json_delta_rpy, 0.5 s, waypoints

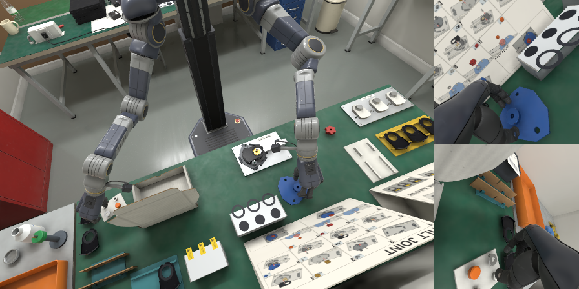R 531 -616 50, -20 -29 -94, 81 -58 0, 20, tips 15 23 125, 15 71 126, 6 43 74, -10 40 66, -21 39 59. L 710 111 32, 0 0 -100, -98 19 0, 44, tips 15 -17 124, 24 -77 125, 6 -77 125, -10 -40 66, -22 -39 60. Base. Camera 869 -184 778, -51 9 -85, 34 93 -11

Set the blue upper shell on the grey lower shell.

{"right": {"position": {"x": 0.1, "y": 0.0, "z": -0.1}, "thumb": {"thumb_x": 0.1, "thumb_y": -0.2, "thumb_z": 0.0}, "index": {"index_x": -0.2, "index_y": 0.1, "index_z": 0.0}, "middle": {"middle_x": 0.4, "middle_y": -0.5, "middle_z": -0.7}, "ring": {"ring_x": 0.0, "ring_y": 0.0, "ring_z": 0.1}, "little": {"little_x": 0.3, "little_y": 0.0, "little_z": -0.4}}, "left": {"position": {"x": -0.3, "y": -1.0, "z": -12.2}, "grip": 0.42, "thumb": {"thumb_x": 0.0, "thumb_y": -2.9, "thumb_z": 0.0}, "index": {"index_x": 0.0, "index_y": 3.5, "index_z": 0.0}, "middle": {"middle_x": 0.0, "middle_y": 3.1, "middle_z": 0.0}, "ring": {"ring_x": -0.1, "ring_y": -0.1, "ring_z": -0.7}, "little": {"little_x": 0.3, "little_y": 0.4, "little_z": -0.5}}}
